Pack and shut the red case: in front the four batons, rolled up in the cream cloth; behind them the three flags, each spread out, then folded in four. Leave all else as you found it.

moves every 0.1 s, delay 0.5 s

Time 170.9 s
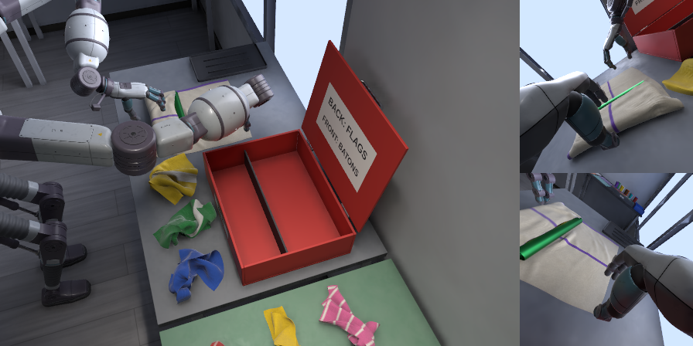C551 R485794551500600501468499595075t521510654i530605655m506605655e417726452 L398792556529595510410531468077t521492653i530393655m506395655e339700645

Rm500501500 L499513500t500493500i500507500m500508500
L499515500500501499500t500490500i500510500m500510500e503510497
L499515499t500489500i500505500m500506500e502513498
L499515499501500499500t500491500i500505500m500504500e501518500
L499512500t500497500i500505500m500503500e499517501
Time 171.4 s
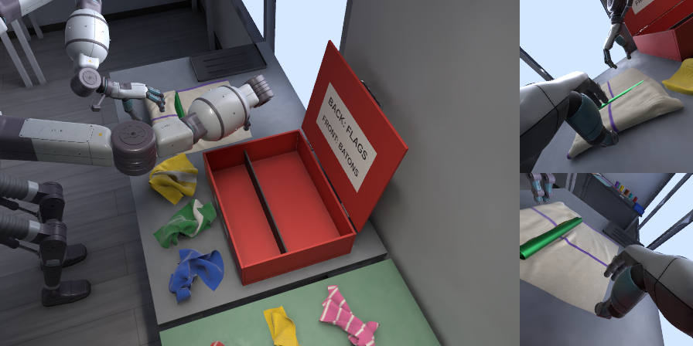C551 R485794551500600501468499595067t521514653i530601655m506602655e417725452 L398792556529595510410531468071t521489653i530397655m506398655e339701645

L499510501t500497500
L500506501m500502499
L499506500t500492499i500505499m500503499
L500504499t500498500i500501500m500501500
L500503500t500498500i500502500
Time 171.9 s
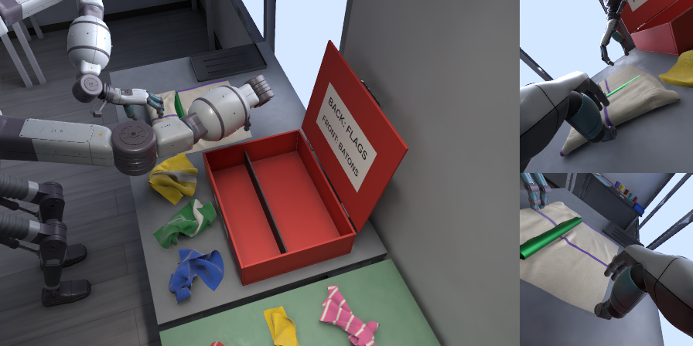C551 R485794551500600501468499595070t521513653i530603655m506603655e417725452 L397800556530595511410532469048t522476653i530407655m506408655e340708644

L500503500t500501500i500499500
hold
L499503500499500501500
R500500500 L499504500
Lt500498500i500503500m500504500
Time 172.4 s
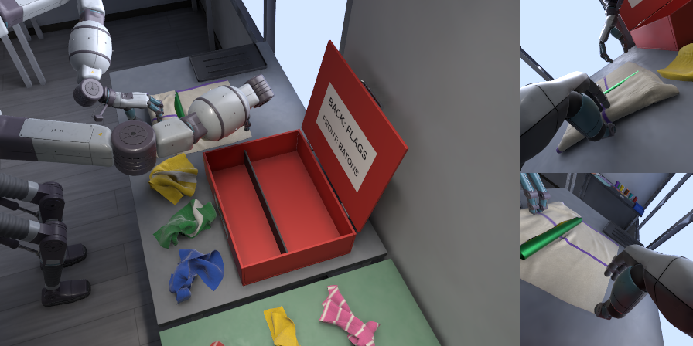C551 R485794551500600501468499595070t521513653i530603655m506603655e417725452 L397802556530595511410532469039t522471653i530412655m506412654e340710644

L500504500500500500500t500497500i500502500m500502500
L500504500501500499500t500499500i500501500
hold
Lt500496499i500503499m500503499
L500501500500500500500t499500500i500501500m500502500
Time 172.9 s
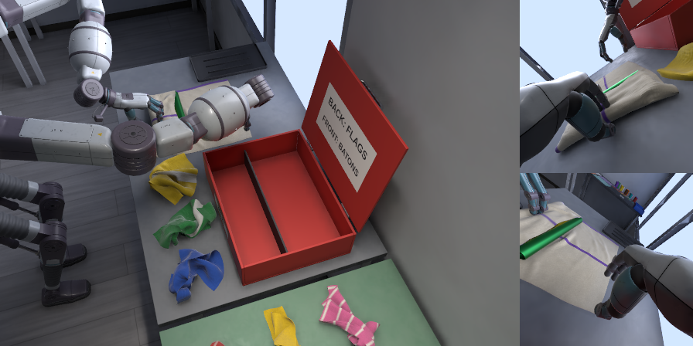C551 R485794551500600501468499595070t521513653i530603655m506603655e417725452 L397803556530595510410532469040t522472653i530411654m506410655e339711644

Lt500499500m500501500
Lt500495500i500503500m500502500
Lt501489498i500508499m500505499
Lt500500501i500502500m500503500
L500502500500500500500t500502500m500501500
